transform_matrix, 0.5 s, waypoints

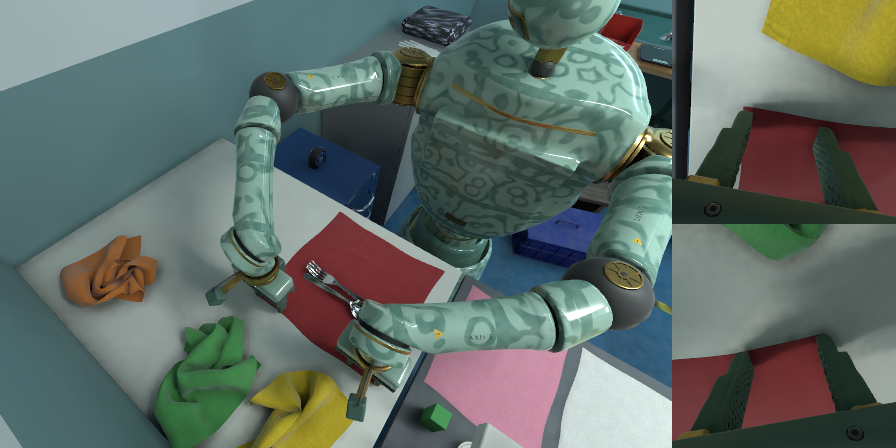R 624 -238 799, -1 0 -100, -2 -100 0, 51. L 624 -3 801, 0 0 -100, -2 -100 0, 49. Base. Camera 773 7 1405, -51 -32 -79, -57 82 4
right matrix: 1.000 -0.015 -0.005 0.624 -0.015 -1.000 0.002 -0.238 -0.005 -0.002 -1.000 0.799; gripper: 0.051
left matrix: 1.000 -0.017 0.001 0.624 -0.017 -1.000 -0.002 -0.003 0.001 0.002 -1.000 0.801; gripper: 0.049
base: 0.000 0.000 0.000

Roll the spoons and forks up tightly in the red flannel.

right matrix: 1.000 -0.015 -0.005 0.624 -0.015 -1.000 0.003 -0.238 -0.005 -0.003 -1.000 0.790; gripper: 0.048
left matrix: 1.000 -0.018 0.000 0.625 -0.018 -1.000 0.005 -0.003 0.000 -0.004 -1.000 0.793
